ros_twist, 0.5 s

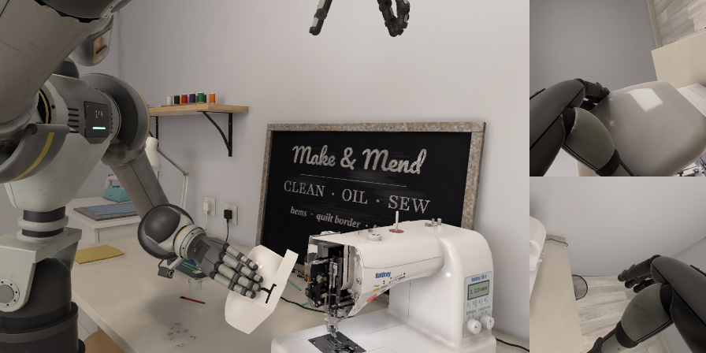R 572 -171 606, 0 0 -100, 100 0 0, 81, tips 13 -10 103, 18 89 104, 3 90 105, -11 90 102, -24 88 86. L 429 -21 209, 86 15 -48, -24 96 -13, 81, tips 13 21 98, 17 -97 100, 3 -96 102, -10 -95 99, -24 -89 85. Camera 481 -682 472, -4 99 -11, 100 4 2

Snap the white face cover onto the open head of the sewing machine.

right_twist: {linear: {x: 0.000, y: 0.000, z: 0.000}, angular: {x: 0.00, y: 0.00, z: 0.00}}
right_gripper: {position: 0.081}
right_thumb: {thumb_x: 0.000, thumb_y: 0.000, thumb_z: 0.000}
right_index: {index_x: 0.000, index_y: 0.000, index_z: 0.000}
right_middle: {middle_x: 0.000, middle_y: 0.000, middle_z: 0.000}
right_ring: {ring_x: 0.000, ring_y: 0.000, ring_z: 0.000}
right_little: {little_x: 0.000, little_y: 0.000, little_z: 0.000}
left_twist: {linear: {x: 0.077, y: -0.016, z: 0.000}, angular: {x: 0.28, y: -0.41, z: 0.48}}
left_gripper: {position: 0.081}
left_thumb: {thumb_x: 0.000, thumb_y: 0.000, thumb_z: 0.000}
left_index: {index_x: 0.000, index_y: 0.000, index_z: 0.000}
left_middle: {middle_x: 0.000, middle_y: 0.000, middle_z: 0.000}
left_ring: {ring_x: 0.000, ring_y: 0.000, ring_z: 0.000}
left_little: {little_x: 0.000, little_y: 0.000, little_z: 0.000}
